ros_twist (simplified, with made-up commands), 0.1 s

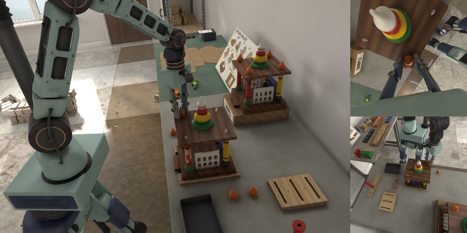R 362 295 213, 1 0 -100, -62 -78 -1, 36. Base. Camera 471 -565 765, -13 82 -55, 99 9 -10

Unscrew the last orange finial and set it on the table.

twist: {linear: {x: 0.000, y: -0.004, z: -0.009}, angular: {x: 0.04, y: -0.02, z: -2.24}}
gripper: {position: 0.036}
cmd_vel: {linear: {x: 0.000, y: 0.000}, angular: {z: 0.00}}
